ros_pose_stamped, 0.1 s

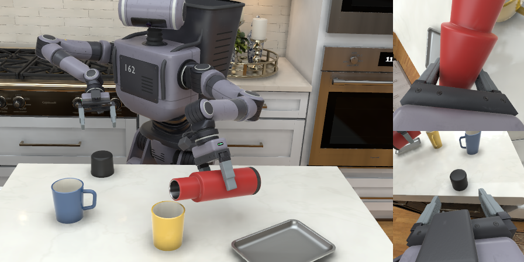R 423 109 118, 47 73 -50, 84 -55 -1, 94. L 463 681 117, 15 54 -83, -10 -83 -56, 76. Camera 1319 1338 722, -70 -61 -38, -67 74 4
right_pose: {position: {x: 0.4226, y: 0.1095, z: 0.1183}, orientation: {x: -0.763, y: -0.410, z: -0.437, w: 0.242}}
right_gripper: {position: 0.0935}
left_pose: {position: {x: 0.4631, y: 0.6808, z: 0.1168}, orientation: {x: -0.954, y: 0.072, z: -0.057, w: 0.287}}
left_gripper: {position: 0.0762}

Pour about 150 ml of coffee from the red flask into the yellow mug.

right_pose: {position: {x: 0.4221, y: 0.1090, z: 0.1187}, orientation: {x: -0.762, y: -0.410, z: -0.438, w: 0.242}}
left_pose: {position: {x: 0.4618, y: 0.6794, z: 0.1208}, orientation: {x: -0.953, y: 0.075, z: -0.048, w: 0.290}}
left_gripper: {position: 0.0669}
